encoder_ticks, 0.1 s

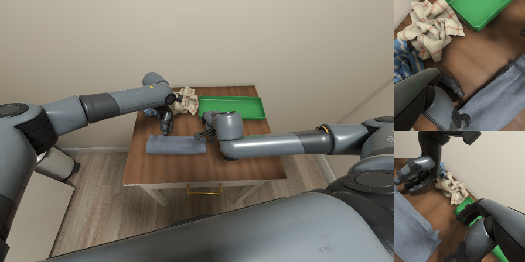R joints 32 67 -70 133 9 -71 88, 465 -145 890, 5 0 -100, 100 -3 5, 75, tips 17 1 124, 28 92 125, 6 92 125, -17 92 121. L joints 72 31 -85 80 82 -75 46, 532 27 849, -62 20 -76, -72 23 65, 34, tips 16 -21 123, 26 -72 125, 6 -72 124, -15 -72 121. Torso joints 695. Base. Head -13 56. Camera 119 -16 1437, 54 -12 -83, -22 -98 0
2407,2809,1246,3564,2148,1237,3054,75,17,1,124,28,92,125,6,92,125,-17,92,121,2864,2395,1079,2959,2985,1200,2576,34,16,-21,123,26,-72,125,6,-72,124,-15,-72,121,695,0,0,2048,1902,2690

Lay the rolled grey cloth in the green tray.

2407,2809,1246,3565,2147,1237,3054,75,17,1,124,27,92,125,6,92,125,-16,92,121,2859,2392,1077,2956,2983,1203,2578,34,16,-21,123,26,-72,125,6,-72,124,-15,-72,121,695,0,0,2048,1902,2690
